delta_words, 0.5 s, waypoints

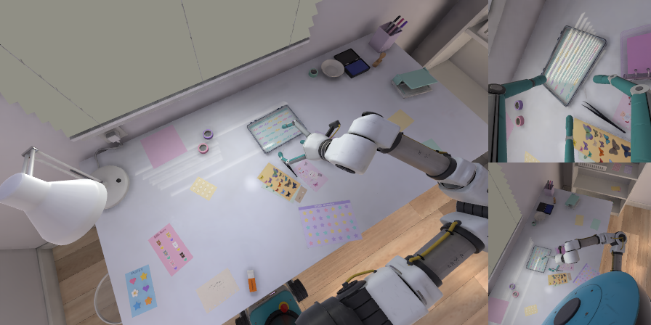R 165 666 338, -30 79 53, 39 61 -69, 98, tips 0 -55 200, 48 28 200, -48 28 200. Base. Head -29 69. Camera 762, 0 93 36, 100 0 0

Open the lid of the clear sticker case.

R left 1 down 8 away 1 tipaway 0 close 35t500513500i489493500m511493500 B500500500
